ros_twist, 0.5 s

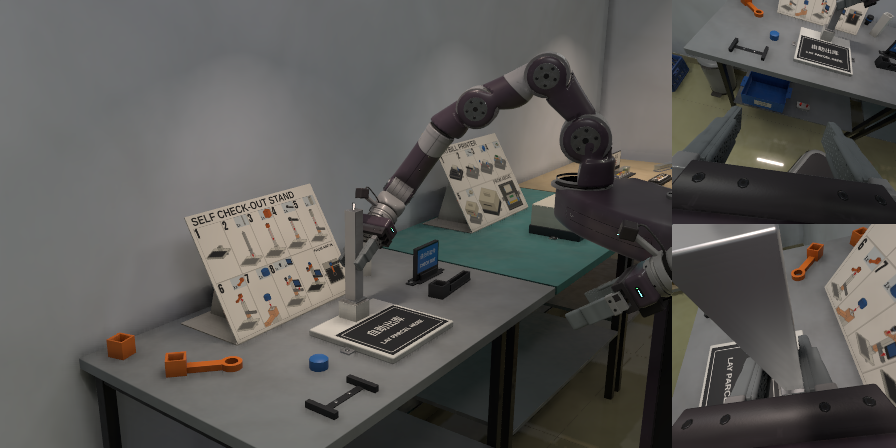R 548 -334 152, 69 44 -57, 54 -84 0, 34. L 333 210 221, 48 -65 -58, -79 -61 2, 94. Base. Camera 1049 1121 676, -29 -92 -27, -95 31 -1

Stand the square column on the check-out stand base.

right_twist: {linear: {x: 0.002, y: -0.001, z: 0.003}, angular: {x: -0.01, y: 0.00, z: 0.00}}
right_gripper: {position: 0.058}
left_twist: {linear: {x: 0.000, y: 0.001, z: 0.000}, angular: {x: 0.00, y: 0.00, z: 0.00}}
left_gripper: {position: 0.094}
cmd_vel: {linear: {x: 0.000, y: 0.000}, angular: {z: 0.000}}
